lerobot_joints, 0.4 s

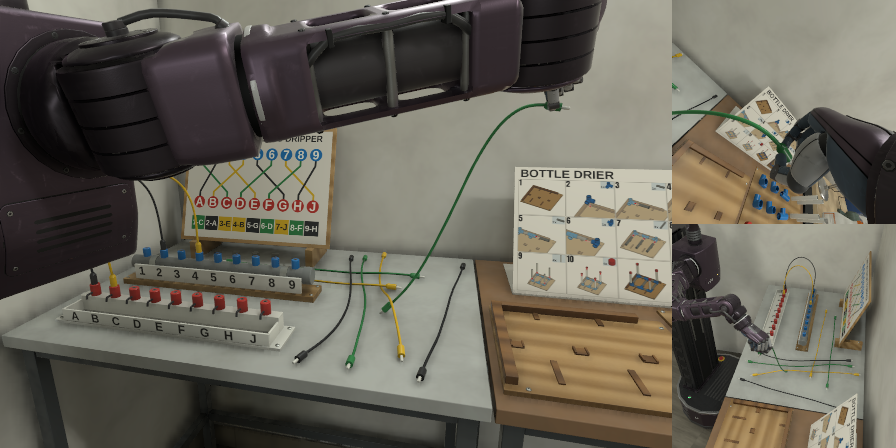R joints 107 59 -88 69 77 -65 1, 615 -416 402, 16 -23 -96, 98 11 13, 3, tips 15 28 90, 15 48 92, 6 38 53, -8 36 47, -18 35 43. Torso joints 711. Base. Camera -160 -460 420, 84 47 -27, 49 -87 -1
{"j1.pos": 107.5, "j2.pos": 59.0, "j3.pos": -87.9, "j4.pos": 68.7, "j5.pos": 76.9, "j6.pos": -65.1, "j7.pos": 0.6, "grip.pos": 3, "thumb_x.pos": 14.8, "thumb_y.pos": 27.7, "thumb_z.pos": 90.0, "index_x.pos": 15.4, "index_y.pos": 48.3, "index_z.pos": 91.7, "middle_x.pos": 5.7, "middle_y.pos": 37.8, "middle_z.pos": 52.5, "ring_x.pos": -8.5, "ring_y.pos": 36.1, "ring_z.pos": 46.9, "little_x.pos": -18.2, "little_y.pos": 34.9, "little_z.pos": 42.7, "t1.pos": 710.9, "forward.pos": 0.0, "left.pos": 0.0, "turn_left.pos": 0.0}

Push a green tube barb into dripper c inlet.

{"j1.pos": 109.2, "j2.pos": 59.7, "j3.pos": -85.8, "j4.pos": 60.9, "j5.pos": 83.5, "j6.pos": -73.7, "j7.pos": -0.6, "grip.pos": 0, "thumb_x.pos": 15.4, "thumb_y.pos": 32.9, "thumb_z.pos": 87.8, "index_x.pos": 16.5, "index_y.pos": 42.4, "index_z.pos": 88.5, "middle_x.pos": 5.7, "middle_y.pos": 37.9, "middle_z.pos": 52.4, "ring_x.pos": -8.9, "ring_y.pos": 35.6, "ring_z.pos": 47.3, "little_x.pos": -17.8, "little_y.pos": 34.9, "little_z.pos": 42.8, "t1.pos": 710.9, "forward.pos": 0.0, "left.pos": 0.1, "turn_left.pos": 0.0}
